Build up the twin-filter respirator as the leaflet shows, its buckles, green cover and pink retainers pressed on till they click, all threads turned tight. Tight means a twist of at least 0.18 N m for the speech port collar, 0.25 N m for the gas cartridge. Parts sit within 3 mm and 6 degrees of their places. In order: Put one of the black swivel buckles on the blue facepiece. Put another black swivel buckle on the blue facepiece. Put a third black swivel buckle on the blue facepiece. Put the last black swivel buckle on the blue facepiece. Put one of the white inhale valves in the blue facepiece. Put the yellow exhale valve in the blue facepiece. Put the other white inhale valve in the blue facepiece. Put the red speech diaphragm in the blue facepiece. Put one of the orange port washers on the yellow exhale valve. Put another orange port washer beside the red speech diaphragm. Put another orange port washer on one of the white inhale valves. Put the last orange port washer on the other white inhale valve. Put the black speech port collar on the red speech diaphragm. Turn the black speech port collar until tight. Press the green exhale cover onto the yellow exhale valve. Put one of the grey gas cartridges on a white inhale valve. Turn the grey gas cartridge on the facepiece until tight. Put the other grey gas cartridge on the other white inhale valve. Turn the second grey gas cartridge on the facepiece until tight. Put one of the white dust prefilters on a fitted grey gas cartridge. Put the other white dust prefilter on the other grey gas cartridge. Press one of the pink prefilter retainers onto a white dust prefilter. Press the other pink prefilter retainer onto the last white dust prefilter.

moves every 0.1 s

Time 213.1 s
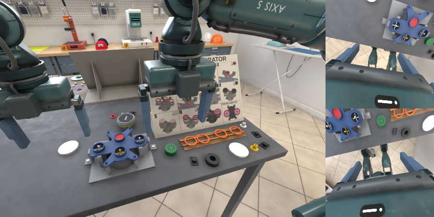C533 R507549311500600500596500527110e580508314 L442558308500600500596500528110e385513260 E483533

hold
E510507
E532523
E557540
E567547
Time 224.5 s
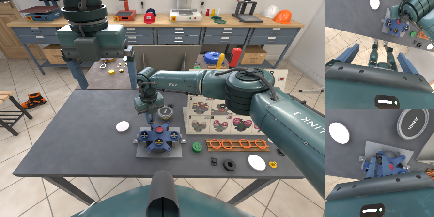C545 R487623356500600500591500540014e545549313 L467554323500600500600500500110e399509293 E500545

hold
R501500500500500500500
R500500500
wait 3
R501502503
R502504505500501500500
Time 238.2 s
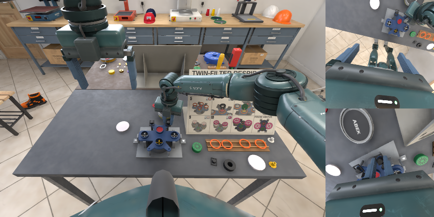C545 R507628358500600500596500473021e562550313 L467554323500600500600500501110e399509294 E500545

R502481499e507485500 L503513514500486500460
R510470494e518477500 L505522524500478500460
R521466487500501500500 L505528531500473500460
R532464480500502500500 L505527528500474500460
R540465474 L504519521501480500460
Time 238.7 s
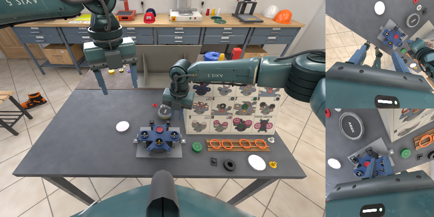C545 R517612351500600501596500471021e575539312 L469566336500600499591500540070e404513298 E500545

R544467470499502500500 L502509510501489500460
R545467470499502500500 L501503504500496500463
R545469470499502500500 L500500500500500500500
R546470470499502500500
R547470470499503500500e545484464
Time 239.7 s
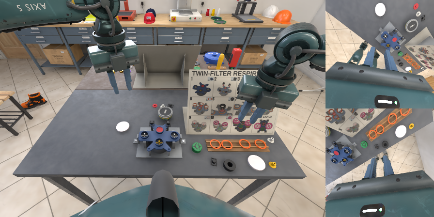C545 R564579319500600501593501464021e622526276 L470568338500600500589500546028e405514300 E500545

R544471471499502500500
R542472473500502499500
R535477478499502499500
R526483483499502499500
R514491491
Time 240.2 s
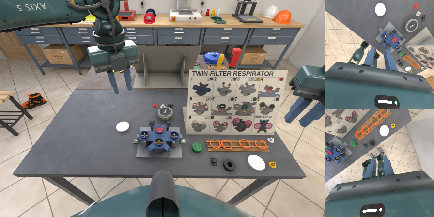C545 R582568307500600501592500461021e631531255 L470568338500600500589500546028e405514300 E500545

R505497497
hold
hold
B501500499
B509502490
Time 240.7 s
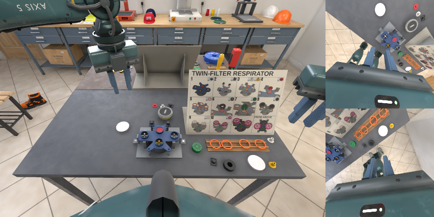C545 R583567307500600500592500461021e632531254 L470567338500600500589500546028e405514300 E500545

B523505474
B538507456
B549508444
B554508440
B551508443
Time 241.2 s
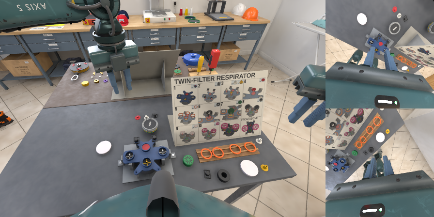C545 R583567307500600500592500461021e632531253 L470568338500600500589500546028e404514295 E500545

B542507452
B528505467
B513503485
hold
hold
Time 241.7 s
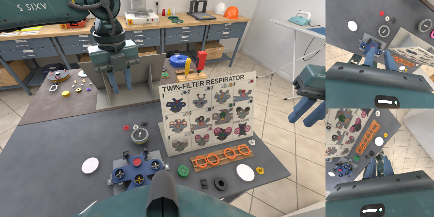C545 R583567307500600500592500461021e632531254 L470568338500600500589500546028e405514300 E500545

hold
hold
hold
hold
hold
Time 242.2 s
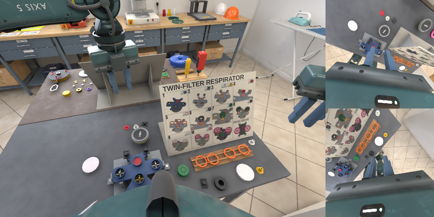C545 R583567307500600500592500461021e632531254 L470568338500600500589500546028e405514300 E500545

L503504506500494500500
L506510514500487500500
L506520526500479500500
L504528535500473500500
L503534541500469500500
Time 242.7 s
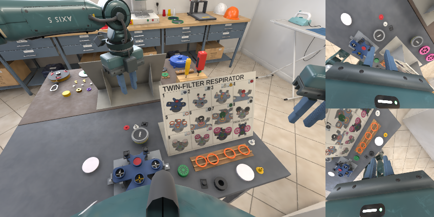C545 R583567307500600500592500461021e632531254 L472577349500600499569501573028e411517304 E500545

L503536543500467500500
L503538544501465500500
L503538541501465500500
L507538528501472500500
L511540514501481500500
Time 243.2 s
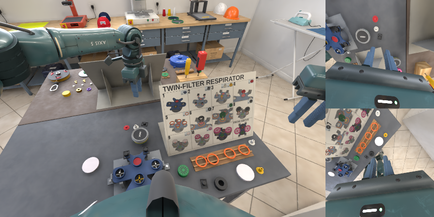C545 R583567307500600500592500461021e632531254 L475597368500600499519501598028e425529312 E500545

L509547503501491500500e512521505
L505553498e507524503
L502555497500499500500e506527503
L501553498500499500500e509527502
L501544499501499500500e508523501
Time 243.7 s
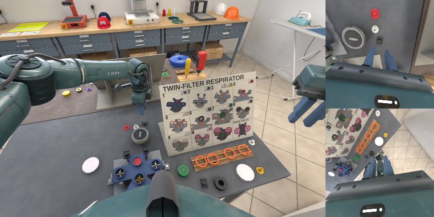C545 R583568307500600500592500461021e632531254 L477624367500600499514501599028e431542314 E500545

L501533499501499500500
L499522500
L500513501
L500507500
hold
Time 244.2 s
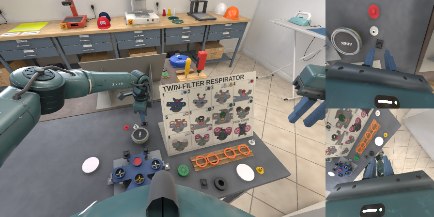C545 R583567307500600500592500461021e632531254 L477632367500600500513500599028e433548314 E500545

hold
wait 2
L500510500500500500492
L499520499
L499525498
L500521500
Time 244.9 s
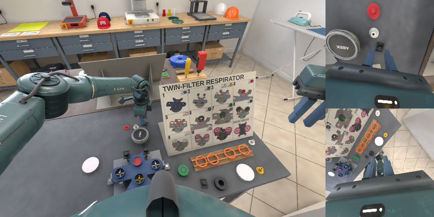C545 R583567307500600500592500461021e632531254 L476639367500600500513500599024e434552313 E500545

L501516500
L500511500
hold
L500502500
L500502500500500500488
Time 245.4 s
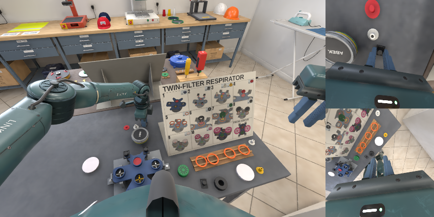C545 R583567307500600500592500461021e632531254 L477644367500600500513500599020e436556313 E500545

hold
hold
hold
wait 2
L500493500500499500500
L499484499500497500500
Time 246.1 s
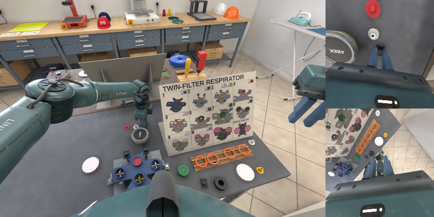C545 R583567307500600500592500461021e632531254 L477642367500600500512500599014e436555313 E500545

L496471493500489500500
L492464483500479500500
L487465470500470500500
L483471457499464500500
L484478447499461500500
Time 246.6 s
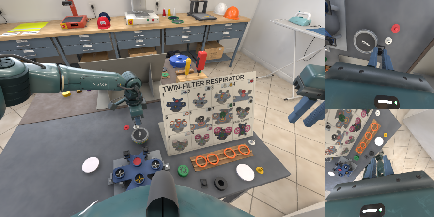C545 R583567307500600500592500461021e632531254 L471626352500600500465500594014e419540311 E500545

L488483443499460500500e464472485
L492487440500460500500e472476486
L497490439500462500500e477481487
L500491437499463500500e482487489
L503491437499464499500e487489491
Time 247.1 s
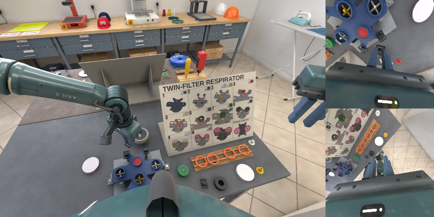C545 R583567307500600500592500461021e632531254 L468619321500600500413500550014e405529304 E500545

L505492438499465500500e493492495
L506493439500466500500e498496498
L506497441500466500500e503501502
L506502446500467500500e509508507
L505511461499472500500e510514509
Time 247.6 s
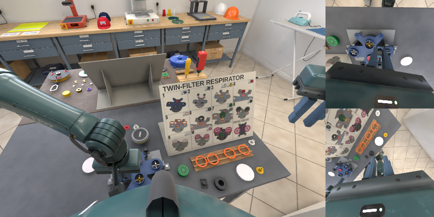C545 R583568307500600500592500461021e632531254 L471618290500600501400500492014e405528304 E500545

L503517476499479499500
L501518489500488500500
L500514496500496500500
L500508500
hold
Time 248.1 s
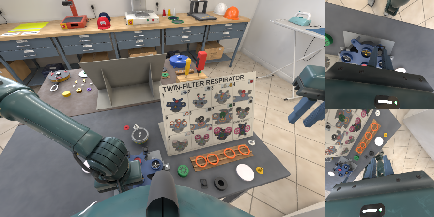C545 R583568307500600500592500461021e632531254 L472624286500600500402500478014e407536306 E500545

hold
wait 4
L500504500500499500500
L500508499
L500509499
L499506500
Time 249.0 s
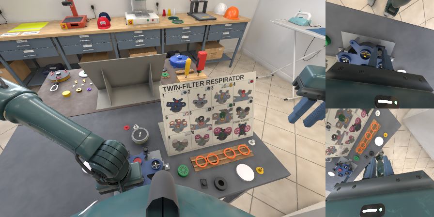C545 R583568307500600500592500461021e632531254 L472627286500600500403500477014e408538306 E500545

L499505501
L499504501
L499505501
L499504500
L499506499
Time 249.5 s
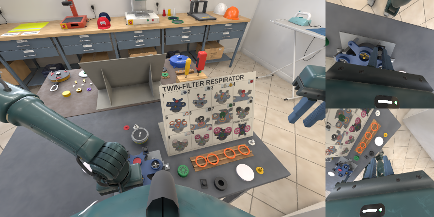C545 R583568307500600500592500461021e632531254 L471629286501600500403501477014e407539306 E500545

L499509500
L500513500
L500517501
L500517501
hold
hold
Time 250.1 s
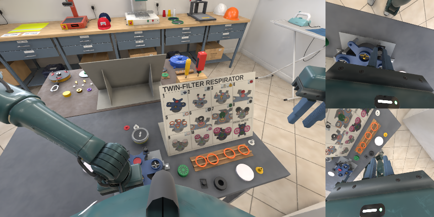C545 R583568307500600500592500461021e632531254 L471630286500600500403500477014e408540307 E500545

hold
L500509501e503502502
L500502501500500500510
L500500501500500500507
hold
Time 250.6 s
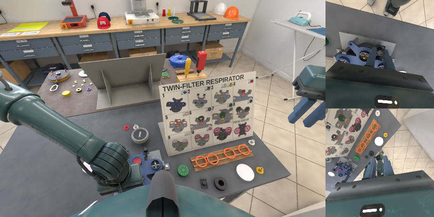C545 R583568307500600500592500461021e632531254 L471629286500600500403500477021e408539307 E500545

hold
hold
hold
L501493500
L503485500
L512480501
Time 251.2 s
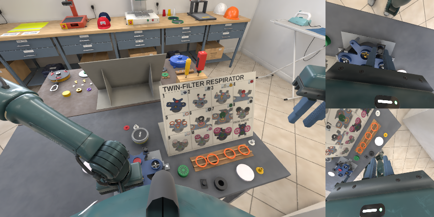C545 R583568307500600500592500461021e632531254 L472626286501600500403501477021e408537307 E500545

L524480503500500500507
L539487506e537493515
L550496507e549501517
L554502507e553508514
L555504507e551510510
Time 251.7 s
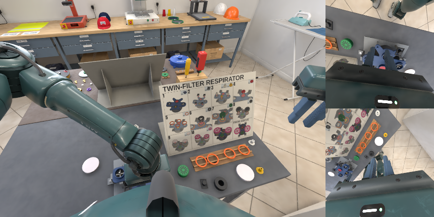C545 R583567307500600500592500461021e632531254 L492621289500600500403500477028e428536313 E500545

L555504507e550509506
L555505507
L555505508
L555505508
L552507507
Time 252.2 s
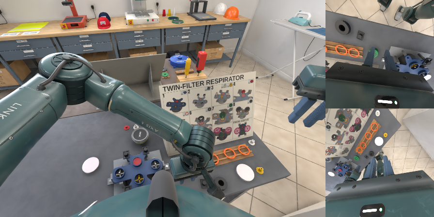C545 R583567307500600500592500461021e632531254 L521624293500600500403500477028e454542313 E500545

L548510507
L535515505
L522518504500500499500
L510518503
L503513501
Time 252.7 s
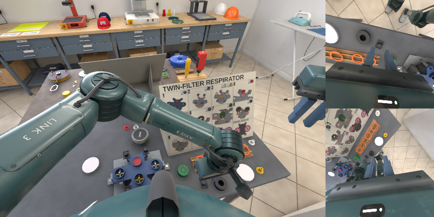C545 R583567307500600500592500461021e632531254 L538631295500600500403500477028e469549309 E500545

L499507500
hold
hold
hold
hold
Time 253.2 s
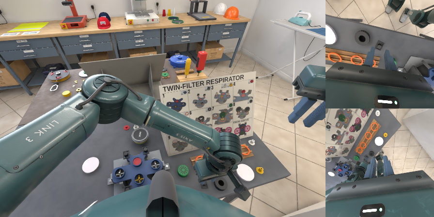C545 R583568307500600500592500461021e632531254 L538633295501600500403501477028e469550309 E500545

L500510502500500500492
L500520504
L500523503e503518496
L500520501e499521496
L500516500e500519496
